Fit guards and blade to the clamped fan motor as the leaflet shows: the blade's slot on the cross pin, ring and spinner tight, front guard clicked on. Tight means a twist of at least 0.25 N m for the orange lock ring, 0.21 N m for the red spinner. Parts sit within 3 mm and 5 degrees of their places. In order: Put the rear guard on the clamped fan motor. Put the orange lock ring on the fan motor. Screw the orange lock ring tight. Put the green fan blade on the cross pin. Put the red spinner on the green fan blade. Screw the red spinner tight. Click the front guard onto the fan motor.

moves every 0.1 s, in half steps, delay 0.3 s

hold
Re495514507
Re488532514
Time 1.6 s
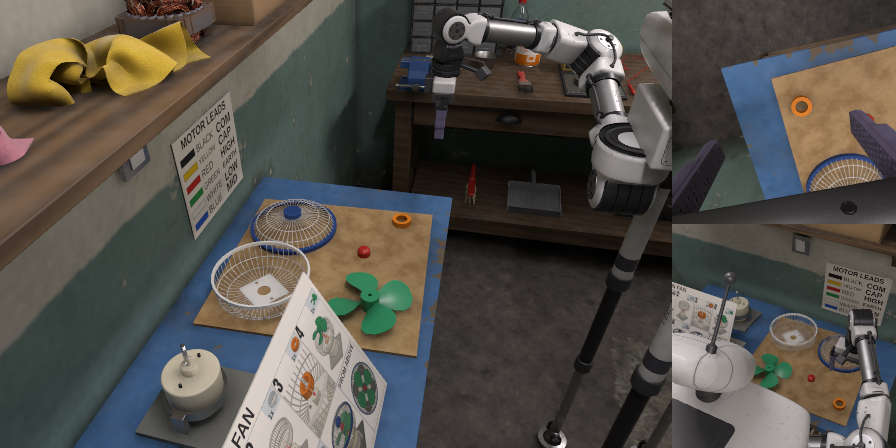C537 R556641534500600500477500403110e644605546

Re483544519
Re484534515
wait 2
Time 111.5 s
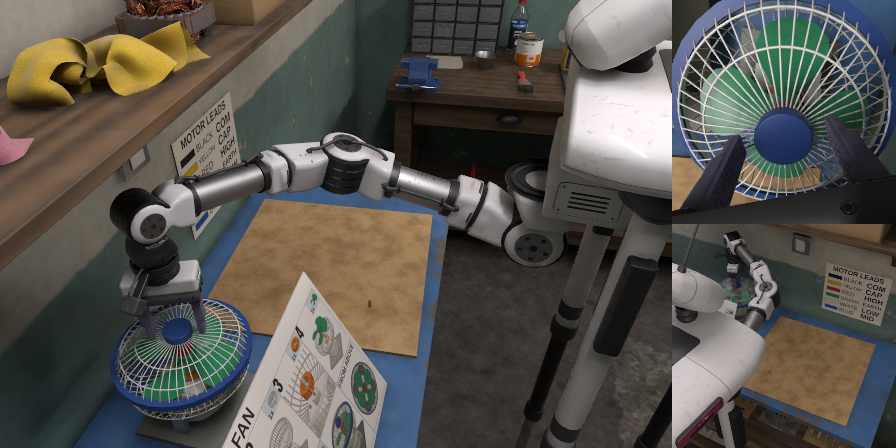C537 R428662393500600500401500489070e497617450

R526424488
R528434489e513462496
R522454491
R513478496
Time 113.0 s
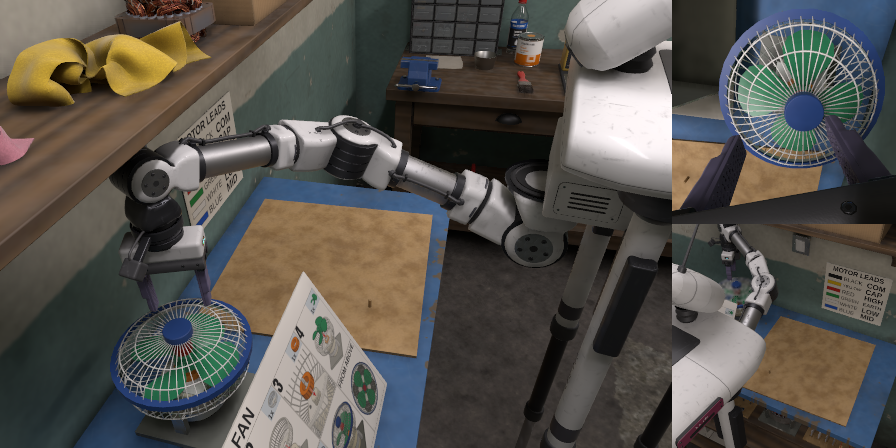C537 R434643391500600500401500489070e500608448

done
